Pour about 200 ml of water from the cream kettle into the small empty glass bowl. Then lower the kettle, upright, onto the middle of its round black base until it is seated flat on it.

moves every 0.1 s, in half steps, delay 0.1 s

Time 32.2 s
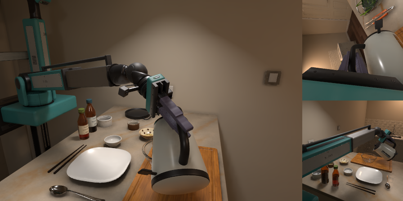C516 R524557356550544425495588548023e468530423

R495488509498500500500
R495486509
hold
hold
R497488506502500498500
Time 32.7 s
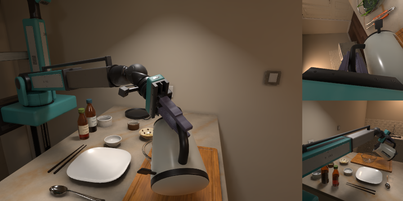C516 R524557357550542424494589546023e468530424

hold
hold
R495488505
hold
hold
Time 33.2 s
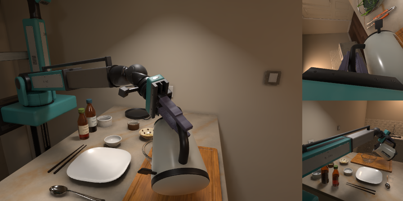C516 R523557357550541424495589545023e468531425

R496488504
R496488504502500500500
hold
hold
hold
